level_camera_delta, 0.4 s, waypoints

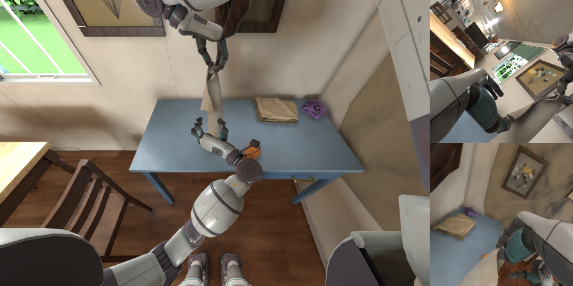R 0 243 564, 19 98 11, 98 -17 -14, 0, tips 17 46 154, 29 65 155, 6 68 155. L -20 411 430, -11 3 99, 99 9 11, 59, tips 21 -18 153, 29 -97 155, 6 -98 155. Base. Head 0 52. Camera 1543, 0 79 62, 100 0 0

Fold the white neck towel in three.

R501500500500499500500t506520493i500487495m500494497 L515490530494476497490t500495500i501505500m500505500 B500499500 E501500
